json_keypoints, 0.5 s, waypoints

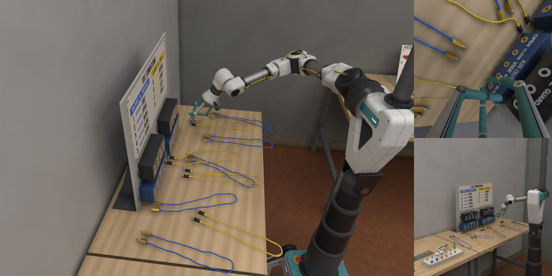R 622 -542 95, 50 -6 -87, 86 -9 50, 35, tips 0 41 169, 13 8 199, -14 7 200. Base. Camera 672 849 1052, -7 -79 -61, -100 6 3
{"arm": {"points": [562.8, -534.8, 199.0, 598.5, -539.1, 81.2, 646.0, -544.3, 108.7], "thumb": [0.0, 40.7, 169.4], "index": [13.4, 8.0, 199.5], "middle": [-13.7, 7.4, 199.9]}, "base": [0.0, 0.0, 0.000]}

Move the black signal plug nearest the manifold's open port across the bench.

{"arm": {"points": [636.4, -334.1, 184.6, 671.8, -343.0, 67.0, 718.3, -354.0, 94.7], "thumb": [0.0, 41.2, 169.7], "index": [13.3, 8.0, 199.5], "middle": [-14.3, 8.0, 199.3]}}
